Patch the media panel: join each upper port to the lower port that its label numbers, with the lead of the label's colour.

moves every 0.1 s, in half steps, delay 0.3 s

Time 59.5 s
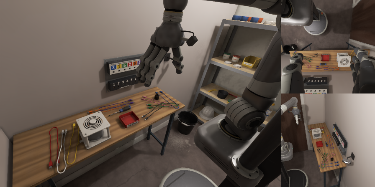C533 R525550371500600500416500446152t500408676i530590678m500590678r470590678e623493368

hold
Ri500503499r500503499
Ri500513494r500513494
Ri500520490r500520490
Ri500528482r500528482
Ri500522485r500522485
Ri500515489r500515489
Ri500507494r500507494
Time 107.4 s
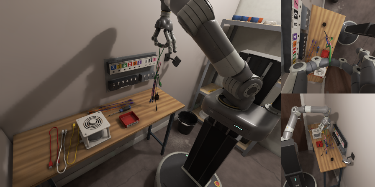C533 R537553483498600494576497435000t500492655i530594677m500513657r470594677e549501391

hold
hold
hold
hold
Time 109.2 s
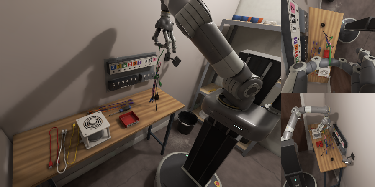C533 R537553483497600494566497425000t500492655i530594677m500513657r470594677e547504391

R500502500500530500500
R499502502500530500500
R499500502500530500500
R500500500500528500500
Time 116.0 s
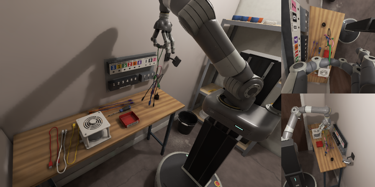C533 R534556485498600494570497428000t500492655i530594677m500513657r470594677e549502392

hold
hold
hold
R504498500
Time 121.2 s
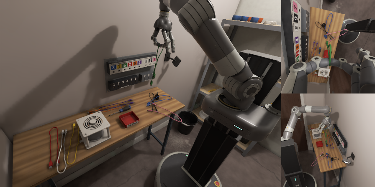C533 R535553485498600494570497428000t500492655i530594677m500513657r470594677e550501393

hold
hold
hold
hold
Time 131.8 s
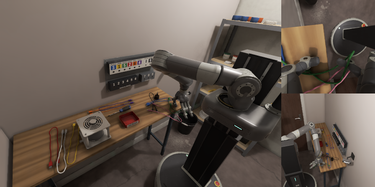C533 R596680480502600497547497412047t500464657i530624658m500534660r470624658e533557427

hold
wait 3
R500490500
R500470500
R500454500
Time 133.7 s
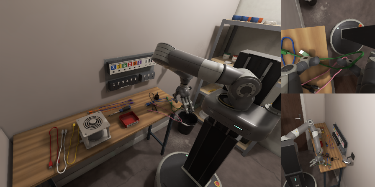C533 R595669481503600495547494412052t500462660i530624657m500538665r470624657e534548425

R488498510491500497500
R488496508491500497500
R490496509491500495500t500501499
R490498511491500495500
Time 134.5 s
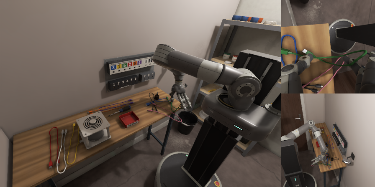C533 R590667485510598481546478414095t500440676i530624657m500558678r470624657e535550428

R488498510491500497500
R490498509491500497500
R490498509491500495500
R488496510491500495500
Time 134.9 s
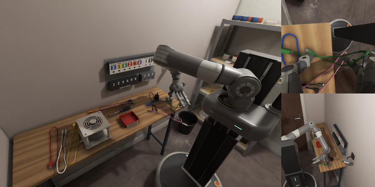C533 R588667487514596475545471415095t500440676i530624657m500558678r470624657e535552430

R486492510492500497500
R488484510492500497500
R488474508
R489468507
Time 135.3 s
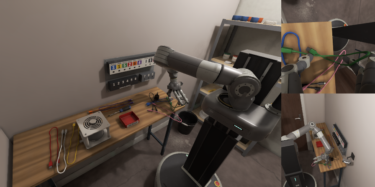C533 R586666489517593468544464418095t500440676i530624657m500558678r470624657e537554433

R490466503
R490464503
R490464505
R492468505
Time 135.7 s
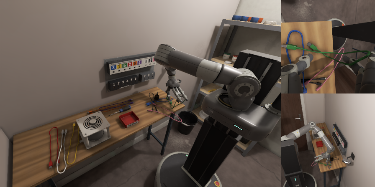C533 R583661491519592465543460419095t500440676i530624657m500558678r470624657e537551434

R495482502
hold
hold
hold
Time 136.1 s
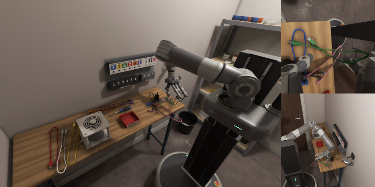C533 R581653492518592465543461419095t500440676i530624657m500558678r470624657e538546433

hold
R491500490495500496500
R483498483489500494500
R480498480486500493500
R480498480486500493500
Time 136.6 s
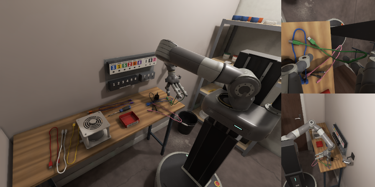C533 R581653492518592465543460419095t500440676i530624657m500558678r470624657e538545433

R480498480488500493500
R480500480488500493500
R480500480486500493500
R482498480486500493500
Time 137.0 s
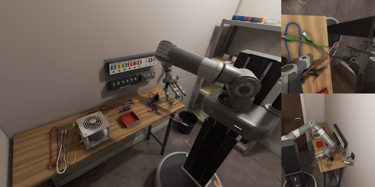C533 R577652488523587457541451423095t500440676i530624657m500558678r470624657e537547432

R482498480488500493500
R484498481489502496500
R492498488492502497500
R499500497
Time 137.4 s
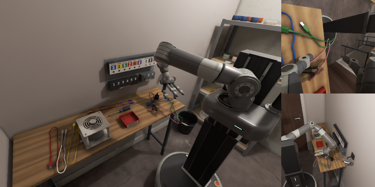C533 R572652483528581448538441429095t500440676i530624657m500558678r470624657e537549433

hold
hold
hold
hold
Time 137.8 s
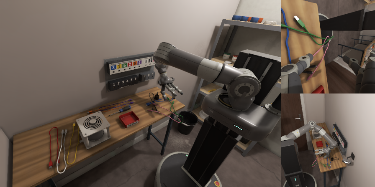C533 R570651480530577444536436431095t500440676i530624657m500558678r470624657e537549434

R506500500509490505500t500506500m500493500
R514502503517480513500t500511500m500488499
R521502506525470518500t500511500m500488498
R527502512530464522500t500508499m500488491
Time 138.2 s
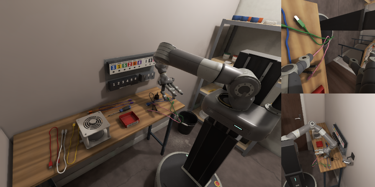C533 R570651480530577444536436432095t500440676i530624657m500558678r470624657e538549434

R523502517532460523500t500510491m500486483
R519500524535456519500t500511486m500488485
R514500531537454516500t500512484m500489491
R511502534538454514500t500511488m500490497
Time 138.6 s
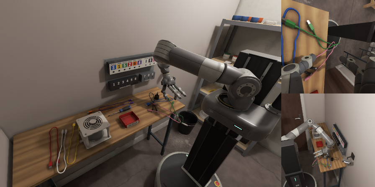C533 R574652482528589464558455432072t500450676i530624657m500544675r470624657e534543423

R511504534536456511500m500493499
R511502534538456508500m500495500
R509502529535462504500t500503500m500495500
R506500524530468500500t500505502e509474488
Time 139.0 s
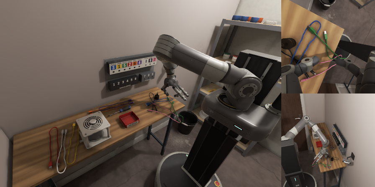C533 R578653490521598498583481448042t500464661i530624657m500529660r470624657e533536411

R506502524528472500500t500507502e503488491
R506504525529472498500e483534472
R502504529529470496500t500504500e467576456
R498502533531468497500t500500499m500496499e464600453
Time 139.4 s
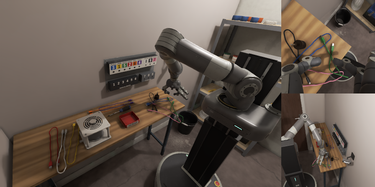C533 R579654497514595528596494472030t500469657i530624657m500523660r470624657e534529407

R496506539531470497500t500500499m500499500e468614454
R495508543532472495500t500502499m500497499e477636453
R492522538529476496500t500502500m500502500e484644456
R495548526522482499500
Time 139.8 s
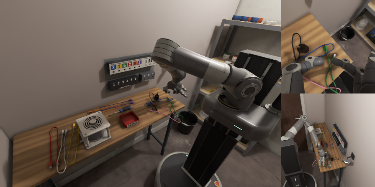C533 R580654504507587549600496493023t500475658i530624657m500521660r470624657e529541400

R498564516513488500500
R500562506
R500544500
R501522498
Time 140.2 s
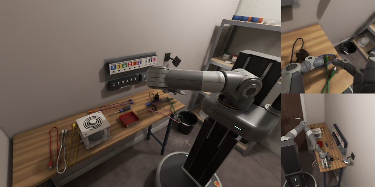C533 R579659512500575566599492509022t500476658i530624657m500521660r470624657e526569393

R500506500
hold
hold
R500518500504500501500
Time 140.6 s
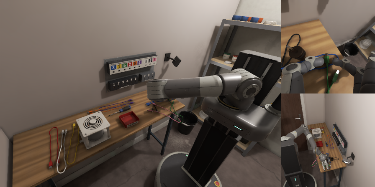C533 R580669513498574568599492511022t500476658i530624657m500522660r470624657e527582391

R502538501508500503500
R503540499
R504534500
R502530501502500501500
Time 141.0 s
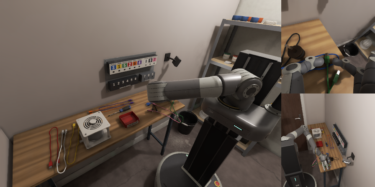C533 R580672513498573569599493511022t500476658i530624657m500522660r470624657e527584391

R502524501
R502514501
hold
hold
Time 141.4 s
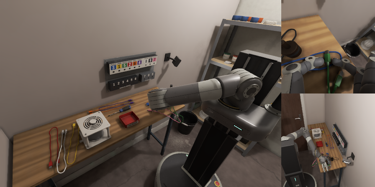C533 R580679513497571570599493511022t500476658i530624657m500522660r470624657e530593389

Rt500503500m500497500
Rt500504500m500495500
hold
Rt500504500m500495500
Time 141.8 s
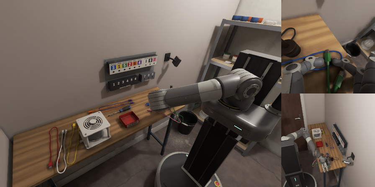C533 R580680513497571570599493511022t500476657i530624657m500522660r470624657e530595388

Rt500500501m500495500
Rt500501499i500499501m500495498r500499501
Rt500502499i500498502m500494497r500498502
Rt500504498i500497503m500493496r500497503
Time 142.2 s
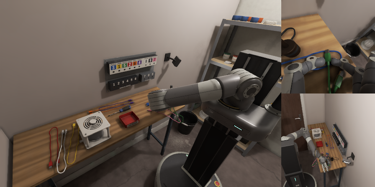C533 R580680513497571570599493511015t500480657i530624657m500518660r470624657e530595389

Ri500496503m500493497r500496503
Rt500505498m500492496
Ri500497502m500492496r500497502
R498498499t500506498i500495504m500491496r500494504
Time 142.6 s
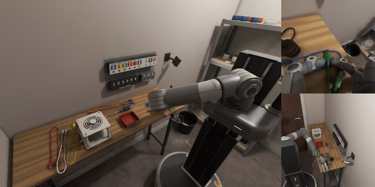C533 R580680513497571570599493511013t500480657i530622659m500516659r470622659e530595389

R498480499i500494504m500490495r500494505
R496458499t500507497i500495504m500489495r500494504
R498440499498500499500i500496503m500488494r500496503
R498426499496500499500t500507497i500496503m500487494r500495503
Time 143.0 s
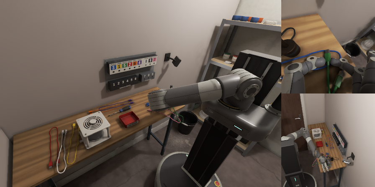C533 R580679513497571570599493511012t500480657i530617663m500516660r470617663e530595389

R500414500494500498500t500508496i500494504m500486493r500494504e484404520
R501402498490498498500i500494504r500492505e486382527
R501394498487498500500t500509496i500495503m500485492r500493504
R501392498488498498500i500496502m500484491
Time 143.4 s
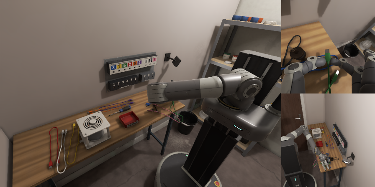C533 R580665513498572569599492511011t500481657i530612667m500516660r470611667e527584389

R501388498488496498500t500510495m500483490r500499501
R501388498487496500500m500482489r500501500
R503388499489498500500t500510495i500501499m500481488r500502499
R503390499491496501500m500480487
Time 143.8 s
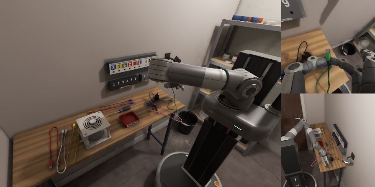C533 R579642512497578563599492514010t500482657i530605671m500516661r470604671e526557394

R501388498493496502500t500510495m500479487
R501388498495496502500
R500388500497496503500t500511495m500478486
R500390500497496503500
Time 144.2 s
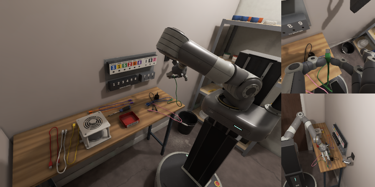C533 R580617511495582557598494517010t500482657i530605671m500516661r470606671e534527394

R498390499496496505500t500512494i500499501m500477484r500499501
R498388499498494506500e537450475
R501388498498494506500t500513494i500498502m500475483r500498501e534458478
R499388497496494505500
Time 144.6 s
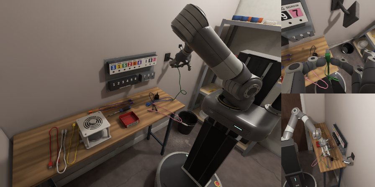C533 R580593511491583555598497520010t500483657i530606670m500516661r470606671e544508388

R496388499496494505500t500513493i500497501m500474481r500497501
R492390497497494508500
R473398488497492509500t500515492i500498501m500472480r500498501
R451410478495492509500
